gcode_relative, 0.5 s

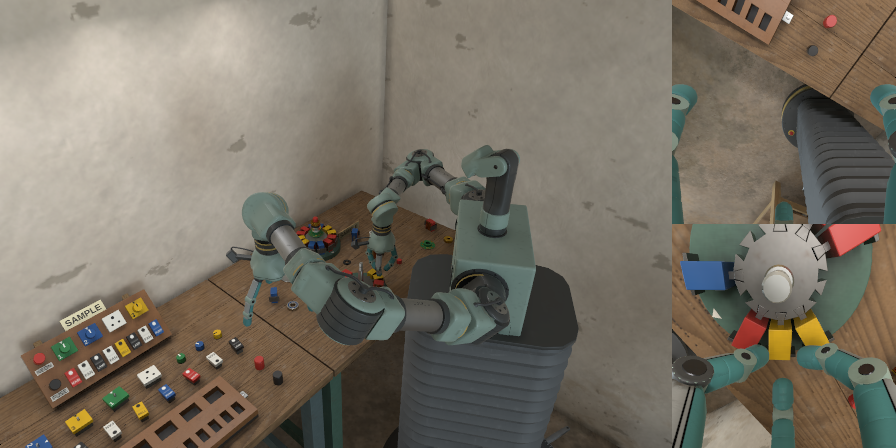R 328 -266 91, 0 0 -100, 0 -100 0, 26, tips 0 -23 147, 18 10 147, -17 9 146. L 490 262 380, 0 0 -100, 50 -86 0, 142, tips 0 82 147, 71 -41 147, -71 -41 147. Base. Camera 145 1078 1159, 20 -81 -55, -97 -23 -2

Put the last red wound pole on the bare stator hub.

T1 G91 G1 X-37.1 Y-114.9 Z9.6 A0.1 B0.0 C-19.0 S37.2
T1 M100 (thumb) 0.0 -1.4 -0.1
T1 M100 (index) 2.0 0.8 -0.1
T1 M100 (middle) -2.3 2.1 0.9
T2 G91 G1 X-0.6 Y-0.6 Z0.4
